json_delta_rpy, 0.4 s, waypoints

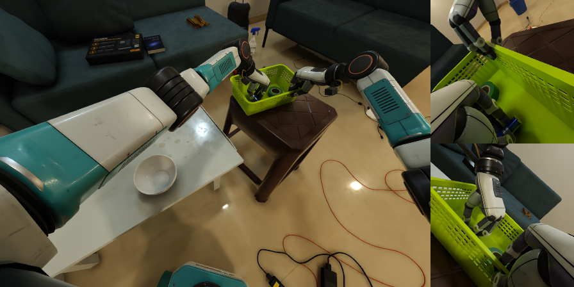R 763 -164 185, 15 17 -97, 64 73 23, 0, tips 15 42 122, 20 56 121, 4 52 123, -12 49 120, -28 51 106. L 767 -35 133, 0 -1 -100, -44 90 -1, 9, tips 16 -36 121, 21 -61 122, 4 -58 123, -13 -56 119, -28 -57 107. Camera 209 16 593, 53 12 -84, 22 -97 0

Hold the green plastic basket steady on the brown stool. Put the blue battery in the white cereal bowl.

{"right": {"position": {"x": 0.5, "y": 0.3, "z": -0.2}, "thumb": {"thumb_x": 2.0, "thumb_y": 13.0, "thumb_z": -5.7}, "index": {"index_x": -0.2, "index_y": -4.7, "index_z": -1.3}, "middle": {"middle_x": 0.6, "middle_y": -5.8, "middle_z": -2.7}, "ring": {"ring_x": 0.1, "ring_y": 0.3, "ring_z": -0.2}, "little": {"little_x": 0.2, "little_y": 0.3, "little_z": 0.3}}, "left": {"position": {"x": -0.1, "y": 0.7, "z": 35.0}, "rotation": {"roll": 0.1, "pitch": 0.1, "yaw": 0.0}, "grip": 0.00, "thumb": {"thumb_x": 1.4, "thumb_y": -17.2, "thumb_z": -6.9}, "index": {"index_x": -1.2, "index_y": 9.6, "index_z": -3.0}, "middle": {"middle_x": 1.2, "middle_y": 7.0, "middle_z": -3.0}, "ring": {"ring_x": 0.1, "ring_y": 2.2, "ring_z": -0.7}, "little": {"little_x": 0.1, "little_y": -0.7, "little_z": 0.0}}}
